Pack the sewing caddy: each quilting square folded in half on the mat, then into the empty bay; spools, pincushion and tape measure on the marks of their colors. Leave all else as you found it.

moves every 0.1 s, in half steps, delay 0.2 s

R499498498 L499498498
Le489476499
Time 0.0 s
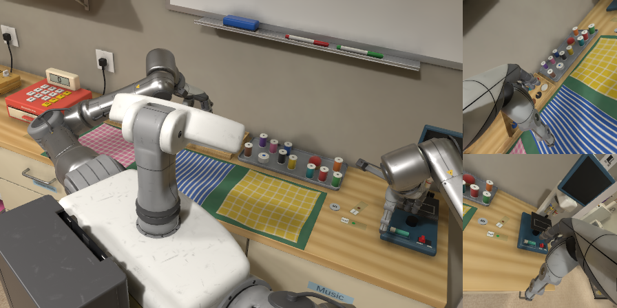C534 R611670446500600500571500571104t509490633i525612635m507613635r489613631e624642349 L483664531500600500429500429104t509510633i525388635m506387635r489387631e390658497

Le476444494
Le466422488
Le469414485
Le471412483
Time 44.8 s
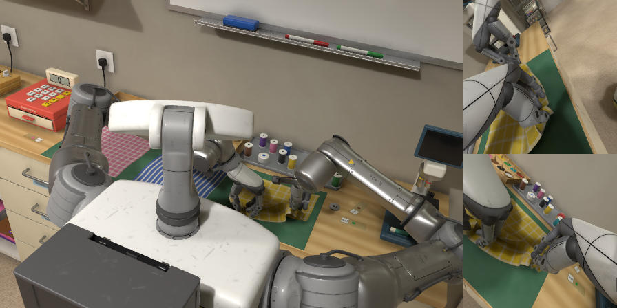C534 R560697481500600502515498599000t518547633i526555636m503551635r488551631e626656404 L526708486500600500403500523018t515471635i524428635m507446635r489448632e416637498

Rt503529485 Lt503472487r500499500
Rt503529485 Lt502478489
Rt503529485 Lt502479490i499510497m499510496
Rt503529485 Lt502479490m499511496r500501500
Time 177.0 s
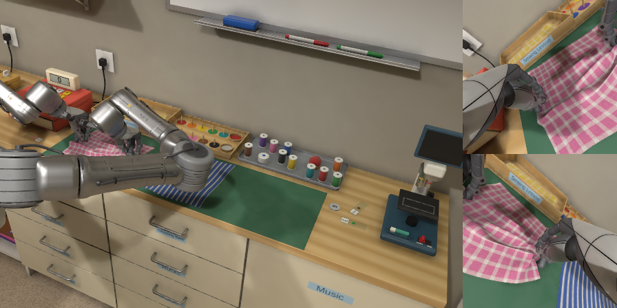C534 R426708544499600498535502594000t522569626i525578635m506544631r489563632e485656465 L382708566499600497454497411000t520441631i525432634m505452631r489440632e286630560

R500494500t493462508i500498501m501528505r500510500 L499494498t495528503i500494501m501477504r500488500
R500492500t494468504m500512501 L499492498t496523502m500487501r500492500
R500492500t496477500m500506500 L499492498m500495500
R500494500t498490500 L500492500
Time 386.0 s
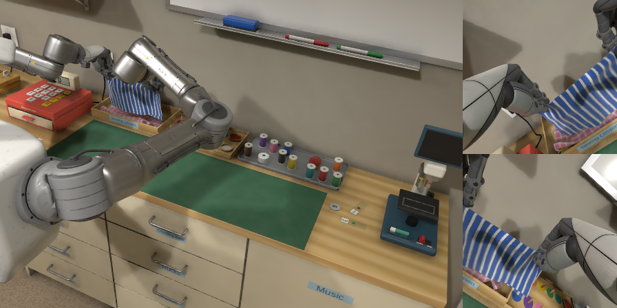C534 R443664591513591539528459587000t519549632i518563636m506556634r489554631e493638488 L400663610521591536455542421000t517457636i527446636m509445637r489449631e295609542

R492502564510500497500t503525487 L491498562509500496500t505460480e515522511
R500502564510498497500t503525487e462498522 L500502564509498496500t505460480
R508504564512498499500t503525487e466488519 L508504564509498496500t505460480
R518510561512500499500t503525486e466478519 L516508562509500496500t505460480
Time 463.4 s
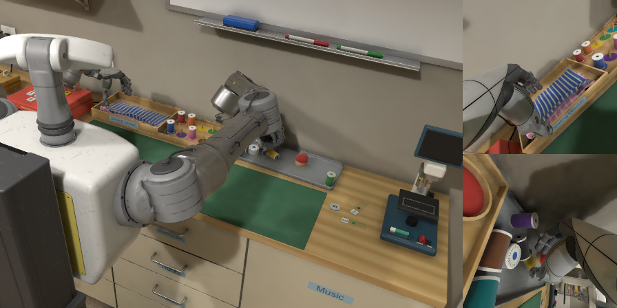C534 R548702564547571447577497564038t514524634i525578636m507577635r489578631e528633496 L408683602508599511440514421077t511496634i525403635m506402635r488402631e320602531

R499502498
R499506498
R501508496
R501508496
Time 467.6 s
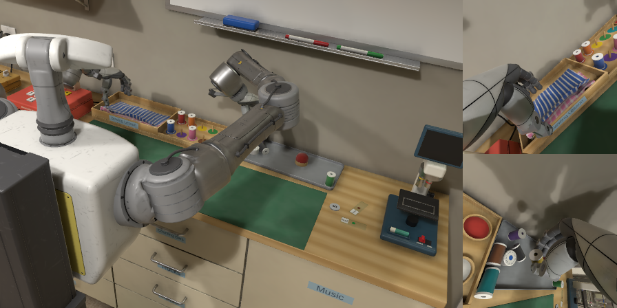C534 R535687568527591469573502569021t516533634i525570635m507570635r489566631e540623487 L408683602508599511440514421077t511496634i525403635m506402635r488402631e320602531

R467494509518494522500t500508498
R468494510518494522500t500508498
R470494512518496522500t500509498
R468496512518496522500
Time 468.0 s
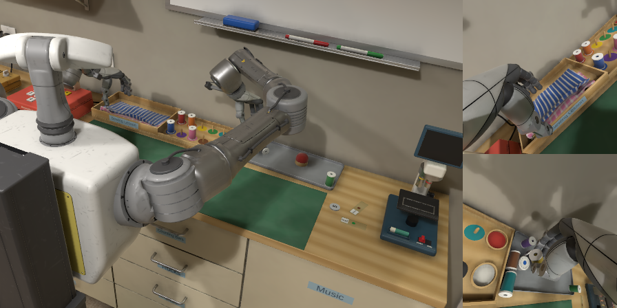C534 R527686571513598482569504572022t516532634i525570635m507570635r489566631e544624484 L408683602508599511440514421077t511496634i525403635m506402635r488402631e320602531

R469498514518494522500t501510497
R469496516518494522500t501510497
R469498516518496522500t501511497i499493498
R469500516518496522500t501512497i499492498
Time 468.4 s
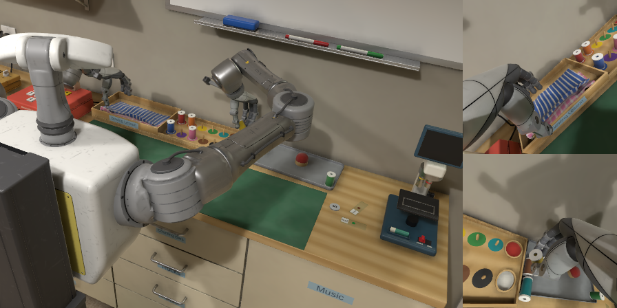C534 R518686576496600497566505575021t516533634i525570635m507570635r489566631e547627482 L408683602508599511440514421077t511496634i525403635m506402635r488402631e320602531

R468498519518494522500t501513497m499496499
R468500519518494522500t501513497
R468500521518496522500t501513497
R468500521518496522500t501513497
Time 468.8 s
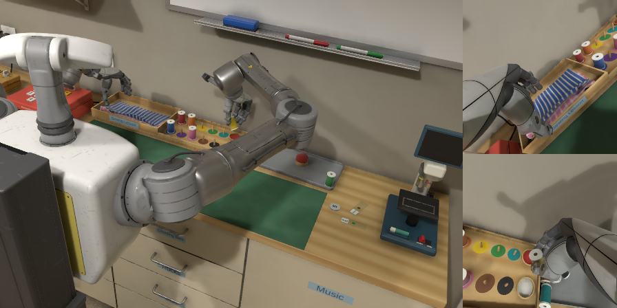C534 R511686580482598508562505578021t516533634i525570636m506570635r489566631e549631480 L408683602508599511440514421077t511496634i525403635m506402635r488402631e320602531

R469500523520496522500t501512496i499491497
R466502521520494522500t501512496
R467502523518494522500t501512496
R465502524518496522500t501513497i499492498
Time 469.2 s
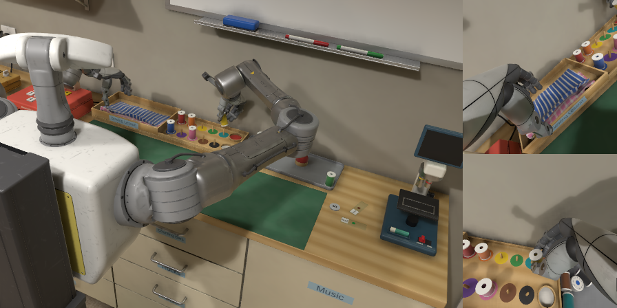C534 R504686586466592520559504581021t516533634i525570635m506570635r489566631e550638479 L408683602508599511440514421077t511496634i525403635m506402635r488402631e320602531

R465502526520496522500t501513496
R466502527520496522500t501513496
R466508527518496522500t501513497
R465518526518496520500t501513497
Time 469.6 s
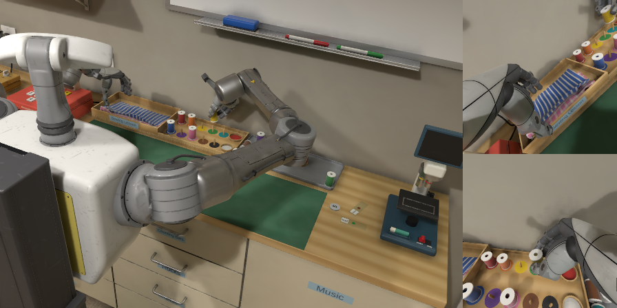C534 R494686594450581531555502584021t516533634i525570635m506570635r489566631e549645480 L408683602508599511440514421077t511496634i525403635m506402635r488402631e320602531

R473524522515496517500t500513497
R478524518512496513500t500513496
R486518510508498508500t500513496
R494508502t500513496
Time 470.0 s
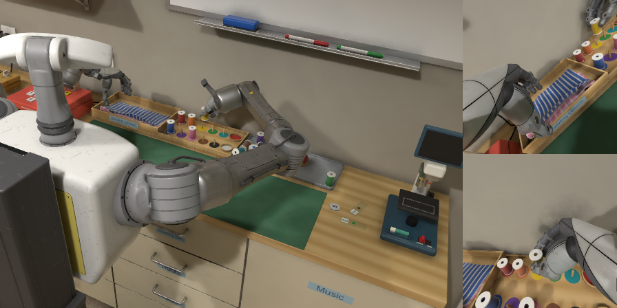C534 R488691599440572536552500586021t516533634i525570635m506570635r489566631e545654481 L408683602508599511440514421077t511496634i525403635m506402635r488402631e320602531

Rt500510497i499493498
Rt500508498i499494499m501497499
Rt500508498
Rt500509498
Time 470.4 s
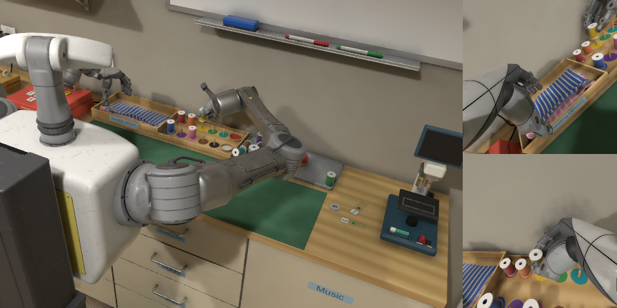C534 R488691599440571537552500585021t516533634i524570635m506570635r489566631e545655481 L408683602508599511440514421077t511496634i525403635m506402635r488402631e320602531

R499498498499500498500t500509498i500494498
R499500496499500496500t500509497
R499500496497500497500t500509497
R499502496497500497500t500509498
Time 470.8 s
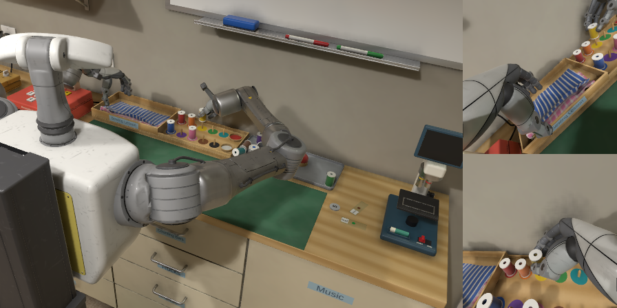C534 R488692599441572536552500585021t516532634i525570635m507570635r489566631e544655481 L408683602508599511440514421077t511496634i525403635m506402635r488402631e320602531

R499504498t500509498
R501508496499500498500t500509498
R501510496t500510498
R501510496t500510498
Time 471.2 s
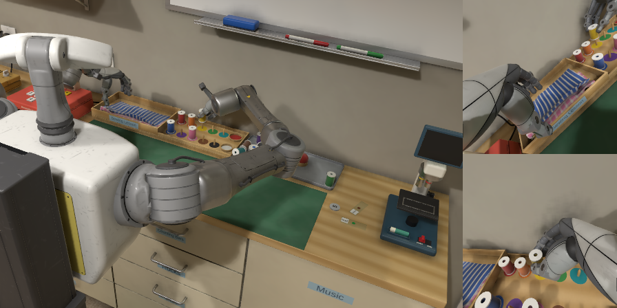C534 R487693599442574535552500585022t516532634i525570635m507570635r489566631e544654482 L408683602508599511440514421077t511496634i525403635m506402635r488402631e320602531

R499510498t500510498
R499510498t500509497
R501508498t500509497
R501508496t500509497
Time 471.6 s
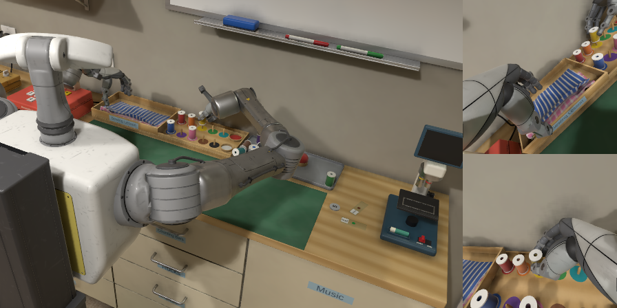C534 R487696599442574535552500585021t516532634i525570635m507570635r489566631e543656482 L408683602508599511440514421077t511496634i525403635m506402635r488402631e320602531

R499508496t500509498i499495499
R499508498t500509498
R501510498t501509498
R501510496
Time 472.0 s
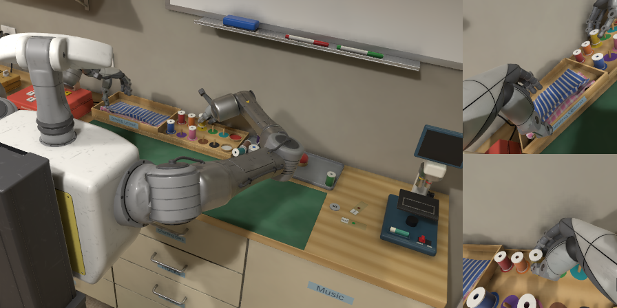C534 R487698599442574535552500585022t516532634i525570635m507570635r489566631e543657482 L408683602508599511440514421077t511496634i525403635m506402635r488402631e320602531

R501510496
R501508498
hold
hold
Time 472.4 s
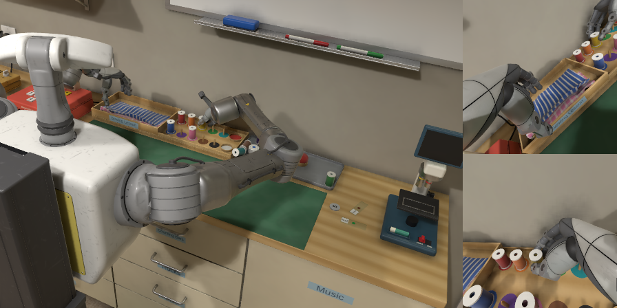C534 R488701599442574535552500585022t516532634i525570635m507570635r489566631e543658482 L408683602508599511440514421077t511496634i525403635m506402635r488402631e320602531

Rt501509498
R499498496t500504499i500497499m500499499
Rt500499500i500501500m500501500
Rr500501500
Rt500499500i500501500m500501500
Rt500499500i500501500m500501500r500502500
Rt500498500i500502500m500502500r500503500
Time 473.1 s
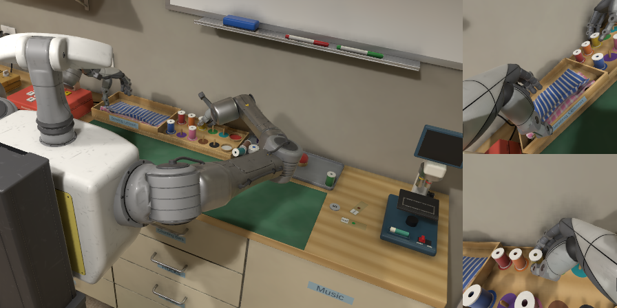C534 R487701599442574535552500585024t515531634i525572635m507571635r489566631e543658482 L408683602508599511440514421077t511496634i525403635m506402635r488402631e320602531

Rt499495500i500505500m500505500r500506500
Rt499495500r500509500
Ri500503500r500508500
hold
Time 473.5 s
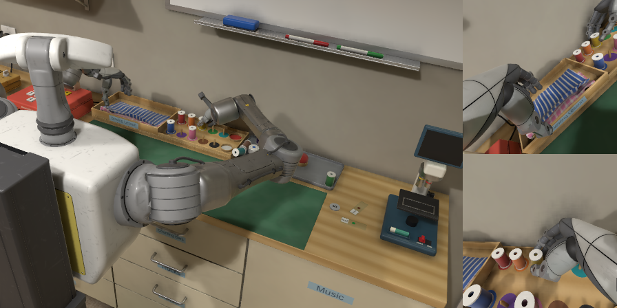C534 R487701599442574535552500585031t515528634i525575635m507574635r489571631e543658482 L408683602508599511440514421077t511496634i525403635m506402635r488402631e320602531

hold
R503482497t500498500i500501500m499502500r500501500
R509464494i500502500r500502500
R519444487499502498500t500498500m500503500e515478494
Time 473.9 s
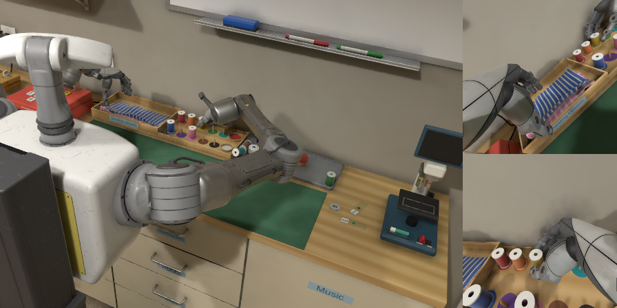C534 R487701599442574535552500585035t514525634i525577635m507576635r489577632e543658482 L408683602508599511440514421077t511496634i525403635m506402635r488402631e320602531

R531436475498502494500
R547440459496502486500m500503500
R558454446493502481500m500501500
R567470439492502477500
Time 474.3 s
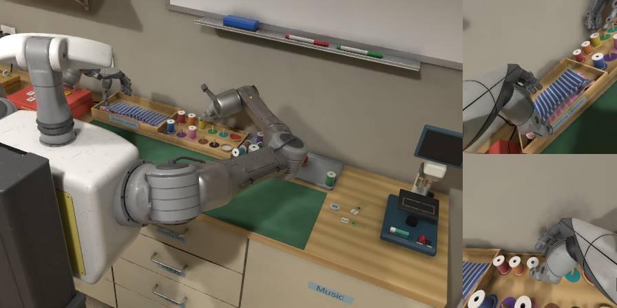C534 R494688595447577536554498584039t514523634i525579636m507579635r489579632e549651478 L408683602508599511440514421077t511496634i525403635m506402635r488402631e320602531

R571484438490504478500m500499500
R573494440490504478500
R575496439488504478500
R575494439488504478500
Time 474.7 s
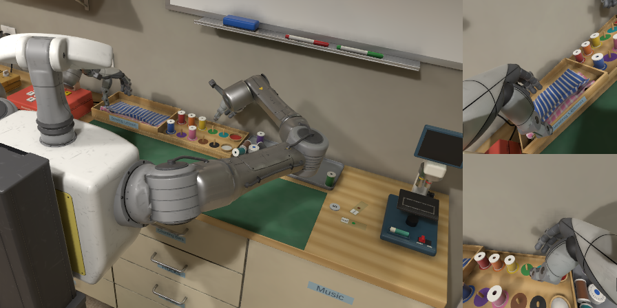C534 R507685584459585533556495583040t514523634i525579636m507579635r489579632e559642468 L408683602508599511440514421077t511496634i525403635m506402635r488402631e320602531

R575494439489506480500
R576496441489506480500
R576498441489506480500
R576498441489506482500
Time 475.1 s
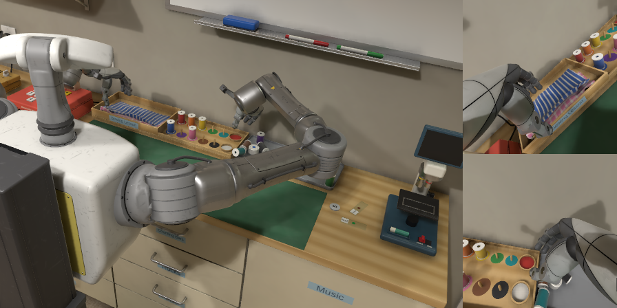C534 R524684571474592528558492581039t514523634i525579636m506579635r489579632e566636458 L408683602508599511440514421077t511496634i525403635m506402635r488402631e320602531

R578498441490506484500
R578498443490506484500
R576498443492504486500
R576498443492506486500
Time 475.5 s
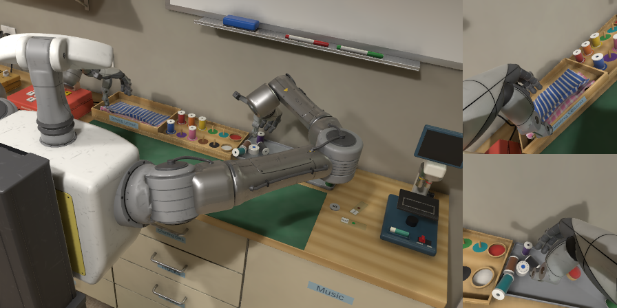C534 R541684559487597522560490579039t514523634i525579636m506579635r489579632e571631447 L408683602508599511440514421077t511496634i525403635m506402635r488402631e320602531

R576500443491506488500
R576500443491506488500
R577502445493506487500
R577504445493506489500
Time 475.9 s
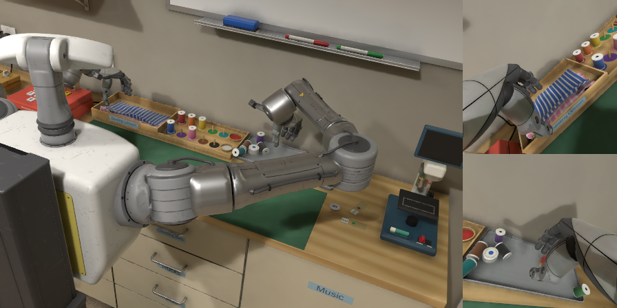C534 R558684547497599517562488577039t514523634i525579636m506579635r489579632e575627435 L408683602508599511440514421077t511496634i525403635m506402635r488402631e320602531

R577504447493506489500
R580504448496506491500
R580510450496504493500
R580520457
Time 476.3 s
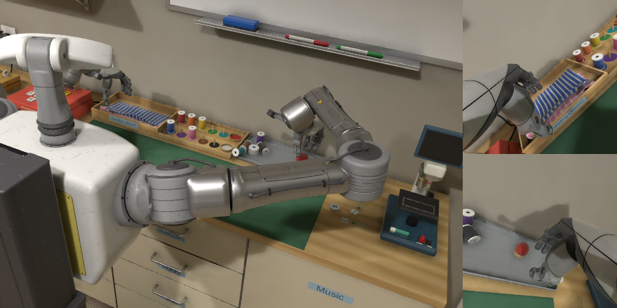C534 R575685535506599512565487575039t514523634i525579636m506579635r489579632e576625424 L408683602508599511440514421077t511496634i525403635m506402635r488402631e320602531

R575532464
R556550475499502498500
R532564488
R511558495
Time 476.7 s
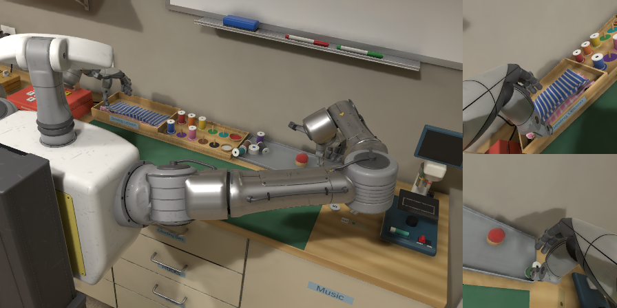C534 R592691527508599510566487574039t514523634i525579636m506579635r489579632e577626417 L408683602508599511440514421077t511496634i525403635m506402635r488402631e320602531

R501540498
R498520499
hold
hold
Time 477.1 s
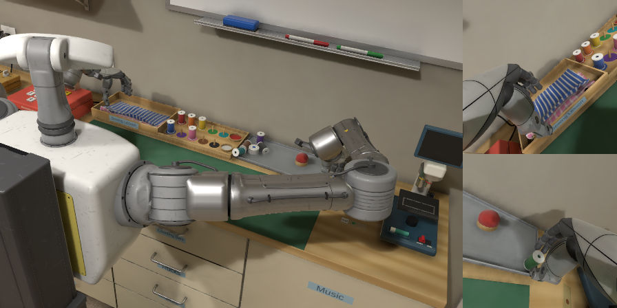C534 R595703526509599510566486574039t514523634i525579636m506579635r489579632e577630418 L409683602508599511440514421077t511496634i525403635m506402635r488402631e320602531

hold
hold
R498498499
R496498499
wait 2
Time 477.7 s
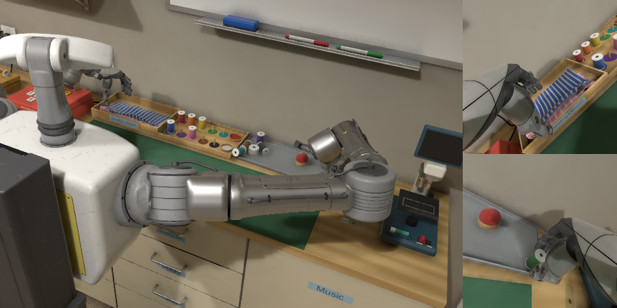C534 R594703526509599510566486574039t514523634i525579636m506579635r489579632e577630418 L409683602508599511440514421077t511496634i525403635m506402635r488402631e320602531

hold
Rt501503500i500496500m500497500r500496500
Rt501507500i500493500m500493500r500492500
Rt502510500i500490500m500490500r500490500
Rt501509500i500494500m500490500r500494500
Rt501503500i500494500m500495500r500495500
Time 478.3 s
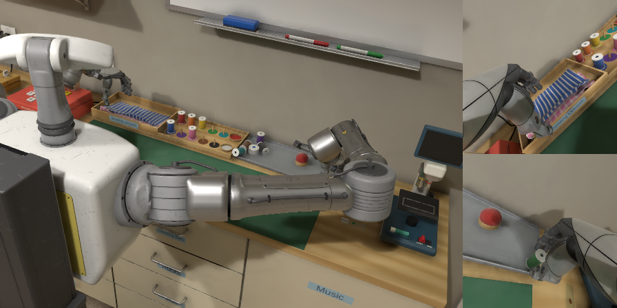C534 R594703526509599510566486574030t515527634i525574636m506574635r489574632e577630418 L408683602508599511440514421077t511496634i525403635m506402635r488402631e320602531

Ri500498499m500500499r500495500
Rt500506498i499495499m500499499
Rt501513496i499494498m500498499
Rt501512496
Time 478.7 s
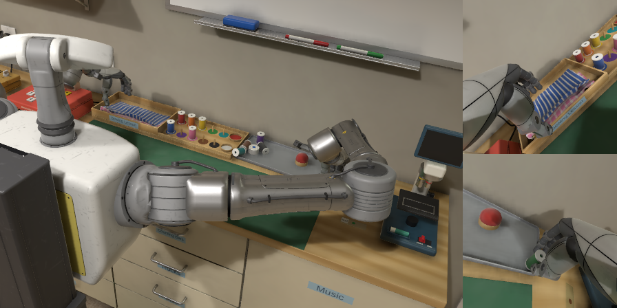C534 R594703526509599510566486574023t515530634i525569635m506570635r489566632e577630418 L408683602508599511440514421077t511496634i525403635m506402635r488402631e320602531

Rt500509498m500496499r500499500
Rt500508498i499493498
Rt500508498r500499500
Rt500509498m500497499
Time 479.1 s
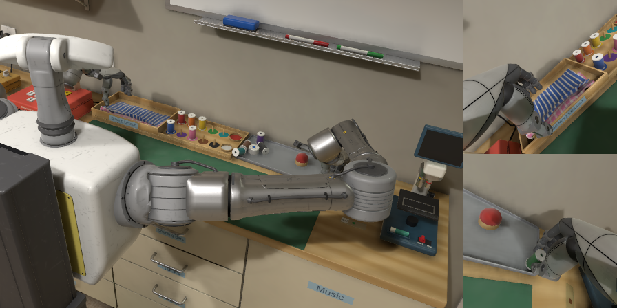C534 R594703526509599510566486574021t516532634i525569636m506570635r489564632e577630418 L409683602508599511440514421077t511496634i525403635m506402635r488402631e320602531

R498490499t500509498
R498476499t500509498
R496454501t500509498
R491434504t500509498i499494499
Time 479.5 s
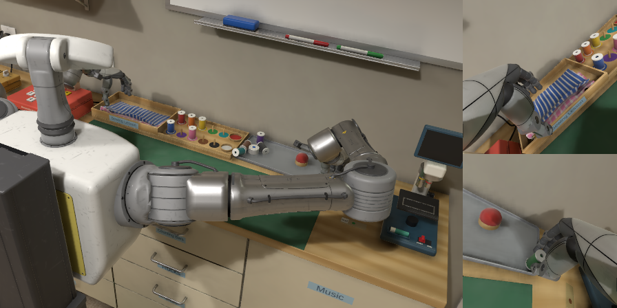C534 R594702526509599510566486574021t516532634i525568635m506569635r489564632e577630417 L409683602508599511440514421077t511496634i525403635m506402635r488402631e320602531

R475434515t500509498
R452450531500498500500t500509498
R435470544500496500500t500509498
R428484550500496500500t500509498
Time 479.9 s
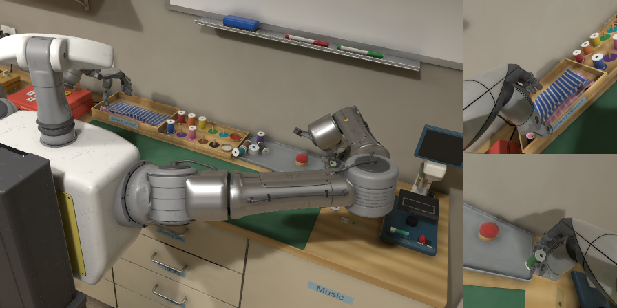C534 R589689530509599511566486574021t515532634i525568636m506569635r489564632e577626419 L408683602508599511440514421077t511496634i525403635m506402635r488402631e320602531

R427492552500494500500t500509497
R423494553500494500500t500509497
R423494553500492500500t500509498e485506570
R425496553500492500500t500509498
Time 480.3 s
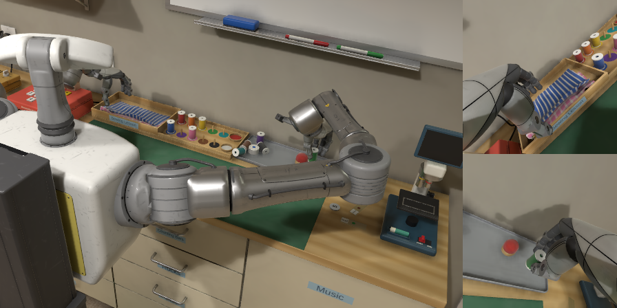C534 R573687541509599511563486577021t516532634i525568636m506569635r489564632e575627432 L409683602508599511440514421077t511496634i525403635m506402635r488402631e320602531

R425496553500492500500t500510498i499494498
R425498553500492500500t500509498
R427496552502494499500t500509498
R427498552502494499500t500509497
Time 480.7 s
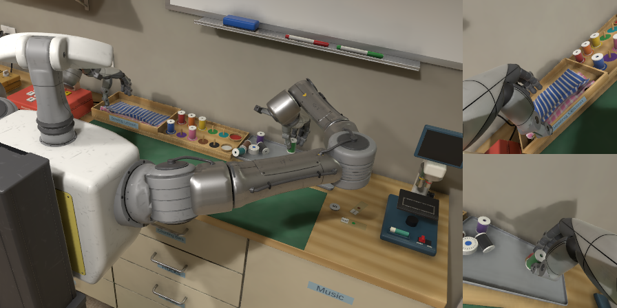C534 R559686551508599511559487580020t516532634i525568636m506569635r489564632e571629446 L408683602508599511440514421077t511496634i525403635m506402635r488402631e320602531

R425498553500492500500t500509497
R425498553500492500500t500509497
R427496552500492500500t500509498
R427498552500492500500t500509498
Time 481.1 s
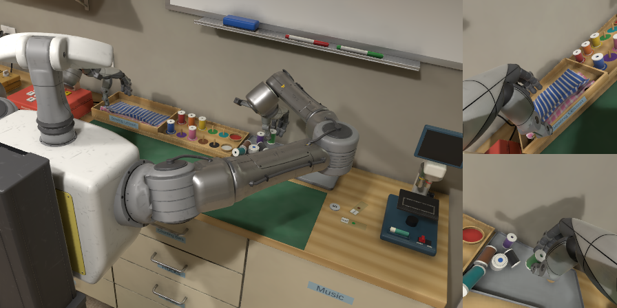C534 R543686563507599511554487583021t516532634i525568636m506569635r489564632e565630460 L408683602508599511440514421077t511496634i525403635m506402635r488402631e320602531

R427498554502492499500t500509498
R427500554502492499500t500510498
R427500552500492500500t500510498
R427500552500494500500t500511497i499493498m500497499
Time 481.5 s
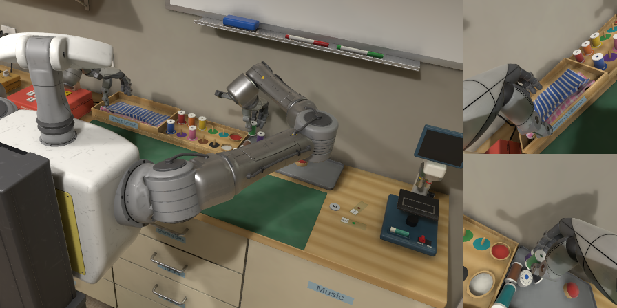C534 R525686577507599511549487586021t515532634i525568636m506569635r489564632e555632474 L408683602508599511440514421077t511496634i525403635m506402635r488402631e320602531

R427502552500494500500t500513497m500496499
R426502550502494499500t500513496i499492497
R429508543t500513496
R433514536502498501500t500513496
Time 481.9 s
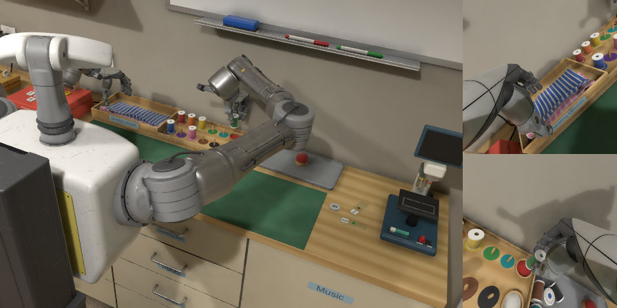C534 R511687587506599510545488588020t516532634i525568636m506569635r489564632e542632486 L408683602508599511440514421077t511496634i525403635m506402635r488402631e320602531

R445520527t500513496i499492498m500496498
R461522516t500513496
R479516506t500510497i499493498
R492506500t499510497m500496499
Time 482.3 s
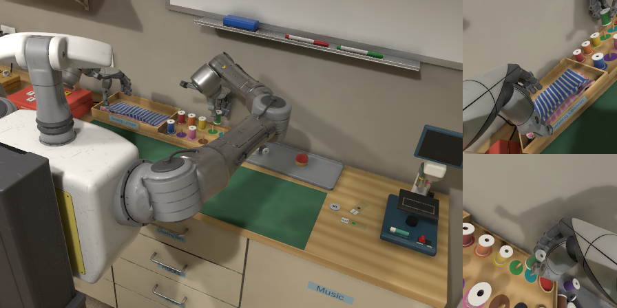C534 R498691595506599511544488589020t516533634i525568635m506569635r489564632e532635494 L408683602508599511440514421077t511496634i525403635m506402635r488402631e320602531

R499500496t499510497
Rt500511497
Rt500511497m500497499
Rt500511497
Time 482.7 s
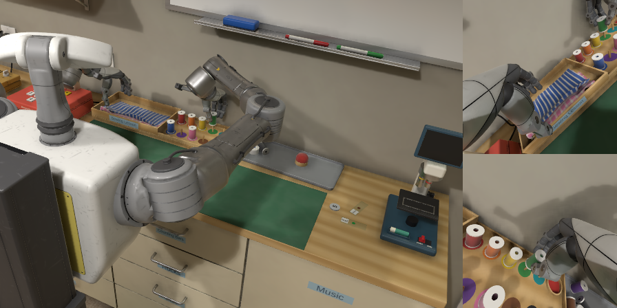C534 R496693596506599511544487589020t516532634i525568635m507569635r489564632e531635494 L408683602508599511440514421077t511496634i525403635m506402635r488402631e320602531

Rt500511497
R503498495t500511497
Rt500511497
Rt499511497
R501498498t499511497
Rt499511497
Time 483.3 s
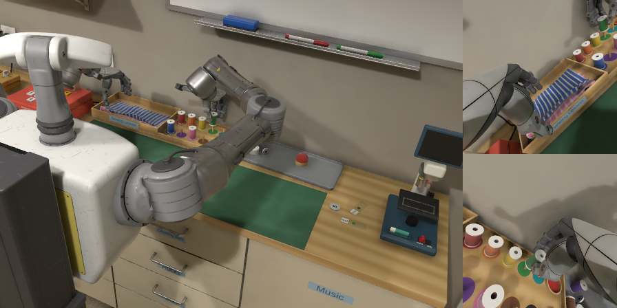C534 R496693596506599511544487589020t516532634i525568635m507569635r489564632e531635494 L408683602508599511440514421077t511496634i525403635m506402635r488402631e320602531

Rt499511497
R501502498t499511497
R501506498t499511497
R501508498t499511497
R501508498t499511497
R501508498t499511497
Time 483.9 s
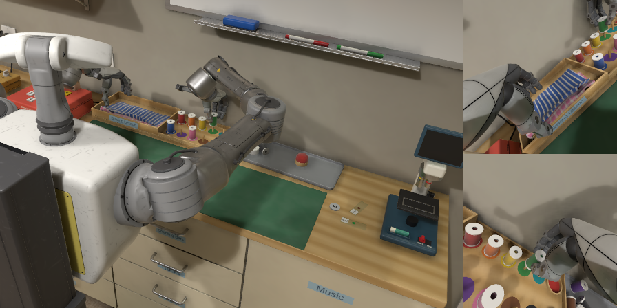C534 R496694596506599511544487589020t516532634i525568635m507569635r489564632e531636494 L408683602508599511440514421077t511496634i525403635m506402635r488402631e320602531

R501508498t499511497
R501508498t499511497
R501508496t499511497
R501508496t499511497
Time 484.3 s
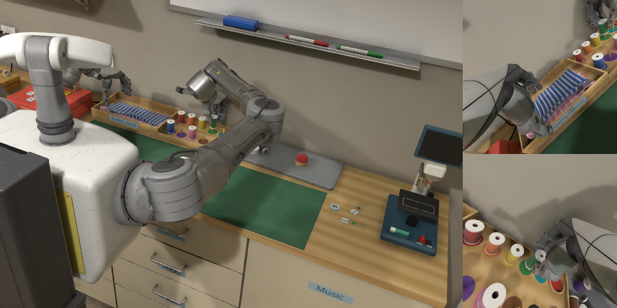C534 R497696596506599511544487589020t516532634i525568635m507569635r489564632e531637494 L408683602508599511440514421077t511496634i525403635m506402635r488402631e320602531

R501508498t499511497
R499510498t499511497
R501510498t499511497m500496498
R501508498t499511497
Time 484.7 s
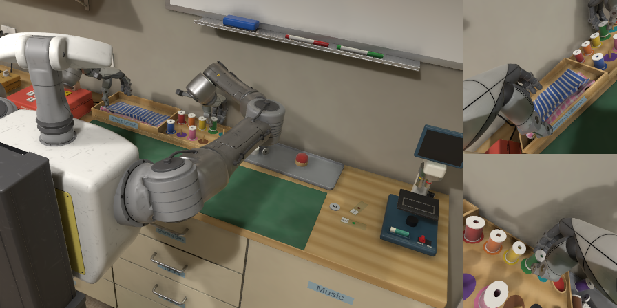C534 R496699596506599511544487589020t516532634i525568635m507569635r489564632e531638494 L408683602508599511440514421077t511496634i525403635m506402635r488402631e320602531

R501508496t499511497
Rt499511497
Rt499511497m500497499
Rt499511497
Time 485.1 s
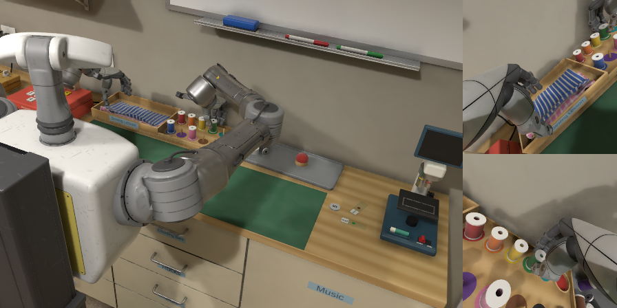C534 R497701596506599511544487589020t516532634i525568635m507569635r489564632e531640494 L408683602508599511440514421077t511496634i525403635m506402635r488402631e320602531

Rt499511497
Rt499508498i499495499
Rt500503500i500498500m500499500
Rt500499500i500501500m500501500
Rr500501500
Rt500499500i500501500m500501500r500502500
